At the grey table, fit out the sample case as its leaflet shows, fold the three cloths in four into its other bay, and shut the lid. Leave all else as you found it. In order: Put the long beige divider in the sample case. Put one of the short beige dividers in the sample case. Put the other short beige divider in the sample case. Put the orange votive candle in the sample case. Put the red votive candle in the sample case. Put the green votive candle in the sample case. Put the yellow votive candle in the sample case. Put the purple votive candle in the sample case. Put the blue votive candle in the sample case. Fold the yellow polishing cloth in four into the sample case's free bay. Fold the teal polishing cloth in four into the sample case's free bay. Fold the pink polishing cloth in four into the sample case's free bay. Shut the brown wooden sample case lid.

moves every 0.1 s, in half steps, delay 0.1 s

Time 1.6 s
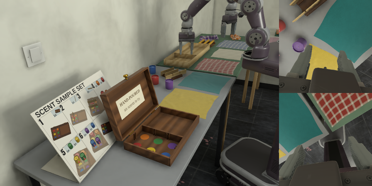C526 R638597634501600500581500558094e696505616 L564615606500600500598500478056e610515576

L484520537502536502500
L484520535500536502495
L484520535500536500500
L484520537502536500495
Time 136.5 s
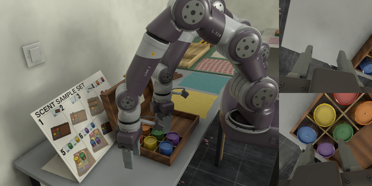C526 R515638443499600499460500591051e558529463 L487634393499600500527501596054e528520398

R495496552502464498500 L507500524500464500500
R495494552502466500496 L507498524500464500496
R495494552500466500500 L505498524500464500500
R495494552500466500497 L505500524502466500500
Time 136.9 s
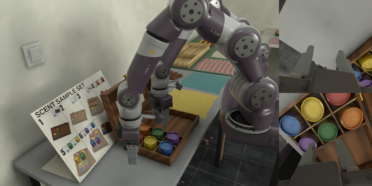C526 R513637455500600500435500576044e557527471 L488634399500600499497501600050e528520402

R495496552502466500500 L505500524502466500500
R494496548502466500500 L505500524500464500497
R495494544500470500500 L505500524500464500500
R495494540500474500496 L505500524500464500500
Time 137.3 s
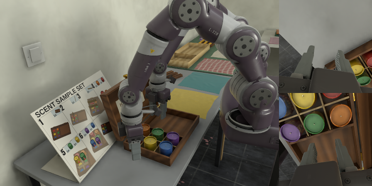C526 R511637465500600500418500558041e556526477 L488635403500600499471501596047e528520404

R499496535502478500500 L507498524500464500500
R500498527502482500500 L508498522502464500496
R500498520500486500500 L508500522502464500500
R499498514500490500500 L505500524500464500500
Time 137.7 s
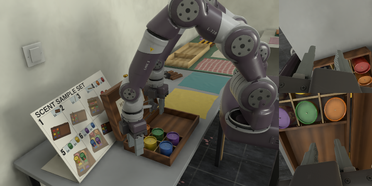C526 R510636471500600500411500546037e556526479 L489635408500600499450501587043e529520406

R500498508 L505500524500464500500
L505500524500464500496
L507500524500466500500
L507500524500466500500
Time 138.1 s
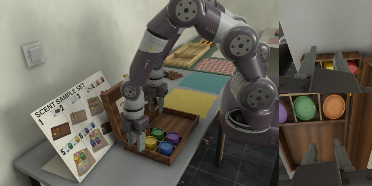C526 R510636473500600500409500542037e556526480 L489636413500600499427501568039e529520410

L506500520502468500500
L504498517502472500500
L505498515500478500500
L503498513500482500497
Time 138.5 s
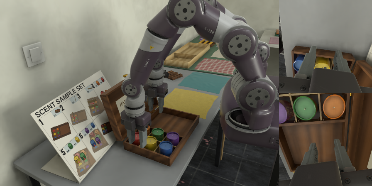C526 R510636473500600500409500542037e556526480 L490636417500600499414501550039e529520412

L504500511500486500500
L502498509500490500500
L503498505500494500500
hold
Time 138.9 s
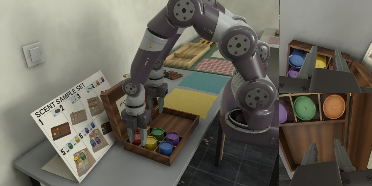C526 R510636473500600500409500542037e556526480 L490636419501600499409501542036e529520413

hold
hold
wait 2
B500498500
B499491498
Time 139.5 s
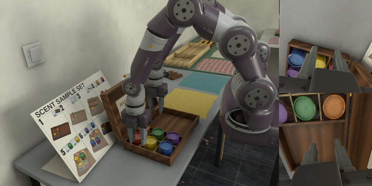C526 R510636473500600500409500542037e556526480 L490636419501600499409501541036e529520413

R503498503 B497480495
L505496505500500502500 B496469493
B495460491
B494452489
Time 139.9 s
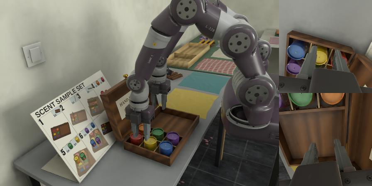C526 R517636485500600500410500543037e563526492 L496636431500600500410500543036e535520425

B492444487
B491438486
B491434485
B490432485
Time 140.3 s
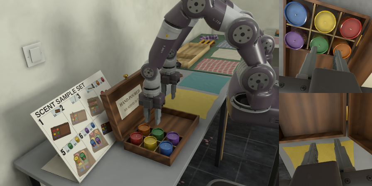C526 R529636507500600500411500547037e574526509 L507636454500600500411500546036e544520442

B490430485
B490431484
B491433484
B491437486
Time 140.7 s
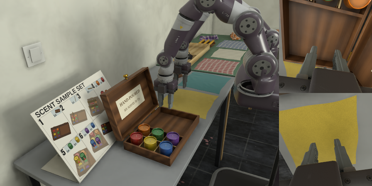C526 R551636539500600500414500551037e597526542 L525636487500600499414500551036e563520477

B492442487
B493450489
B495458490
B496467492
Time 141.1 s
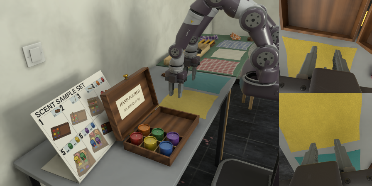C526 R566636560500600500416500554037e612526561 L539636509500600499416500554036e576520497

B497477495
B498488497
hold
hold
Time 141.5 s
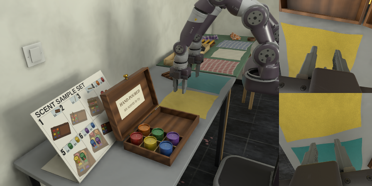C526 R570636566500600500416500555037e616526566 L543636516500600499416500555036e579520503

hold
hold
hold
R492506509 L494506511
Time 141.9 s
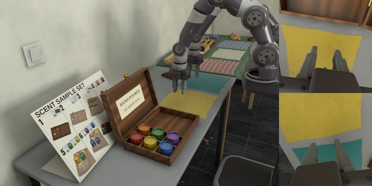C526 R569636565500600500416500555037e616526566 L542636515500600500416500555036e579520503

R479516514500498500500 L480516518500498500500
R462528523 L463528529
R451536530500496500500 L453536539500498500500
R443542535 L448542544500498500500
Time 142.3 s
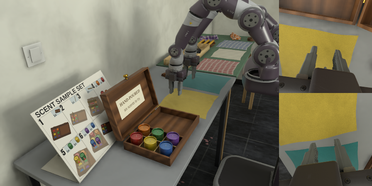C526 R564641569501600500416501554037e612530568 L536640519501600499416501554036e575524506

R441544536500496502500 L445542545502496502500
R448544532 L450542540
R460546524502498502500 L462544533502498502500
R479544514 L477544522
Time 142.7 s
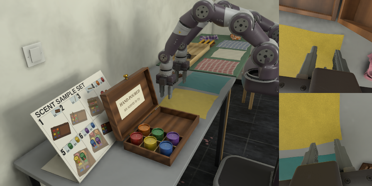C526 R551652576501600500414501552037e603547572 L524651528501600499414501552036e565539513

R492542507 L492542510
R500532502 L500534502
R502524500 L502524500
R502512500 L502512500
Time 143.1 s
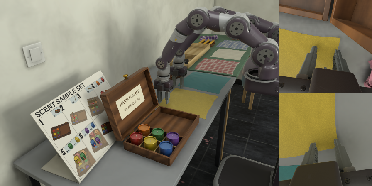C526 R550659577501600500414500552037e600553573 L523659530500600500414500552036e562546514

hold
hold
hold
R502504500 L502504500
R502510500 L502510500
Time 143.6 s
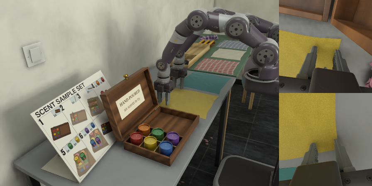C526 R550660577500600500414500552037e600554573 L523660530500600500414500552036e562546514

R502514500 L502514500
R500512500 L500512500
R502512500 L500510498
R502510500 L502508498
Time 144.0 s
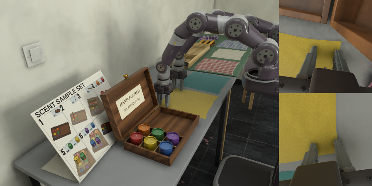C526 R549663577500600500414500552037e599556573 L522663530500600500414500552036e561548515

R502506500 L504506501
R502504500 L502504500
R502504500500500500497 L502504500
R502504500500500500509
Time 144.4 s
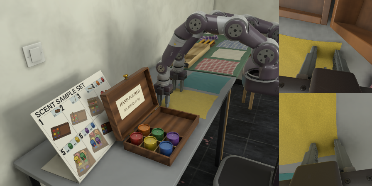C526 R550664577500600500414500552034e599557573 L522664529500600500414500552036e560549515

hold
hold
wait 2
R502502498500500500490 L502502500500500500490
R502502498500500500490 L502502500500500500490
